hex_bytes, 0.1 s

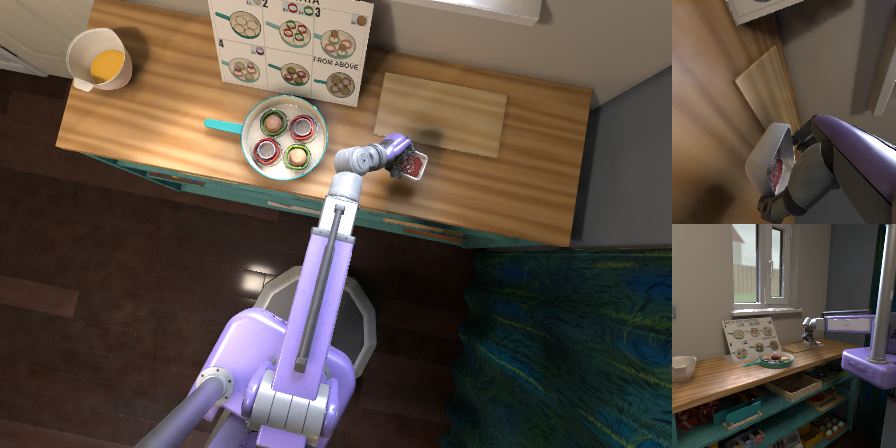R 184 1012 262, 58 76 -28, 40 4 92, 43, tips 16 2 122, 14 88 122, 7 32 70, -8 29 65, -17 31 56. Base. Camera 1105, 0 100 8, 100 0 0

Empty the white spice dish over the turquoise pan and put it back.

8E27C173481982D7F9B2C800800800800800800800800800800800800800800800800800800
